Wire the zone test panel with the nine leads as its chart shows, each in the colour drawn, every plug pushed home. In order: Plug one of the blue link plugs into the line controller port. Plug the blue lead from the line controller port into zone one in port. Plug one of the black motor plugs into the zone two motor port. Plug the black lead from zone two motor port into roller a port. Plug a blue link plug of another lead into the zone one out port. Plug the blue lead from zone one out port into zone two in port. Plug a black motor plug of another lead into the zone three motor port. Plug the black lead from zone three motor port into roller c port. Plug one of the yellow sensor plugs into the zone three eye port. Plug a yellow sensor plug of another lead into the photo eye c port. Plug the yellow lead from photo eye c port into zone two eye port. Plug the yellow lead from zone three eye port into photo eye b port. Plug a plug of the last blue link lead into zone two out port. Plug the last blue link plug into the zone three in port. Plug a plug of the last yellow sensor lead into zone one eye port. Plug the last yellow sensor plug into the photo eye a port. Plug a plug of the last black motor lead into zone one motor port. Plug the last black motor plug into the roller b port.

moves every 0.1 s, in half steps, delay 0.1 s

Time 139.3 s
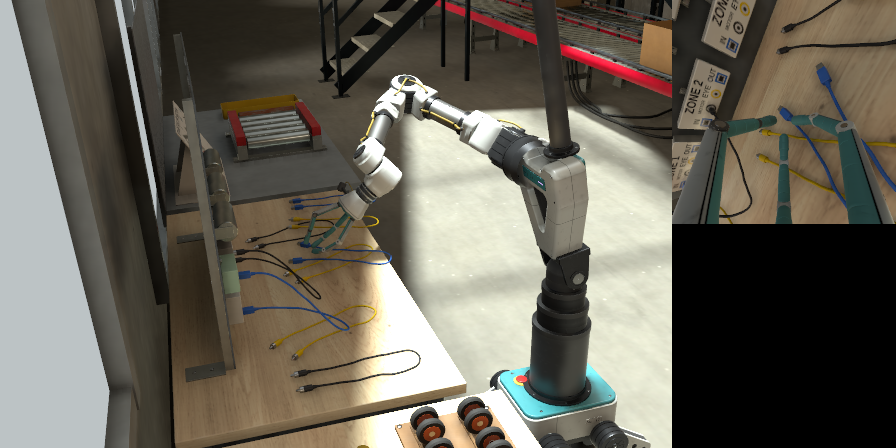C525 R473729712426567494566575505026t500481700i517510699m483509699e550646795

hold
hold
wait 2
R484504498501502497500
R464512497501502493500
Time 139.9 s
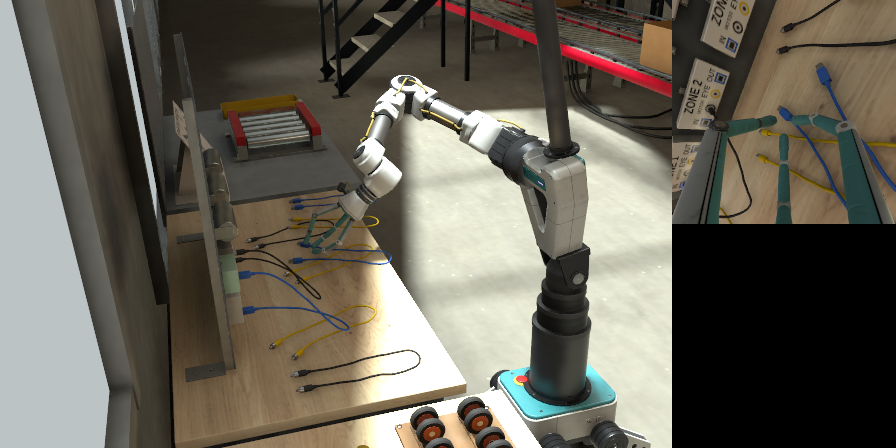C525 R472730712426567494567574505026t500481700i517510699m483509699e550646795

R446522496502504488500
R440526496502504488500e476502473
R454528497501502491500
R469526498
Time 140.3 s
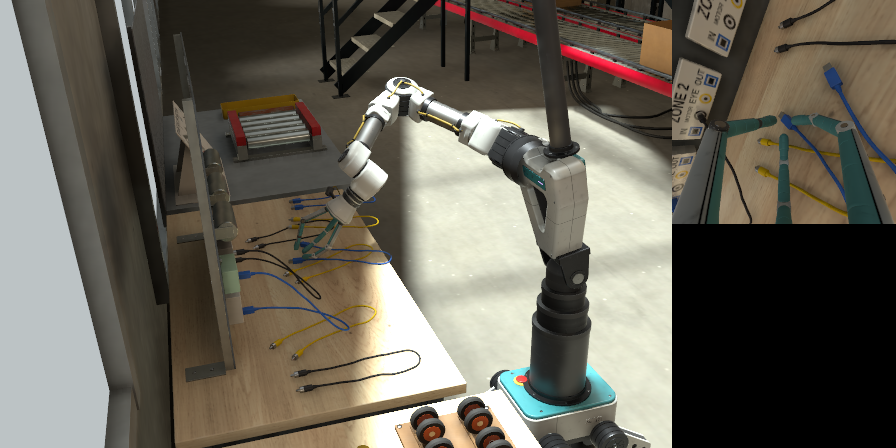C525 R463734712430571496571570505026t500481700i517510699m483509699e546646790

R487530499
R493530499t500503500i498499500m502499500e490526497
R499520498t500505500i496497500m504498500e494528500
R502510499t500505500m504498500e497520503
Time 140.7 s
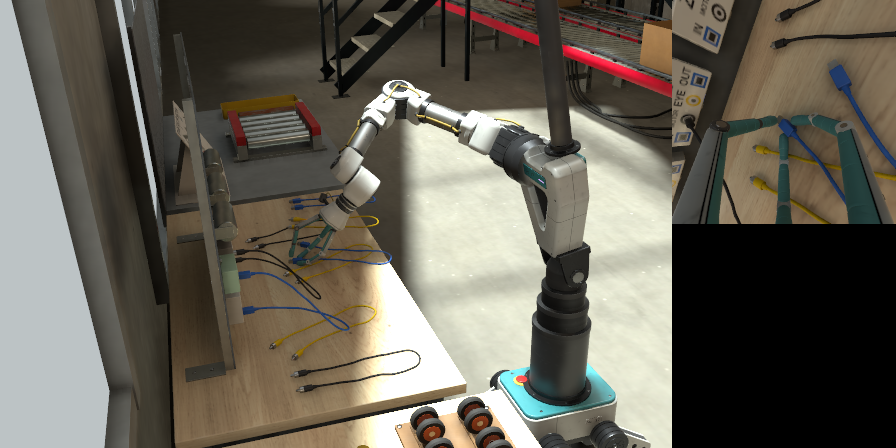C525 R461739711431572496572569505020t500484700i515507699m485507699e544649789

R502508499t500505500i496499501m504499501
R502506499t500505500i500503501m500503501
Rt500505500
Rt500504499i494500499m506500499
Rt500507497i489497497m511497497
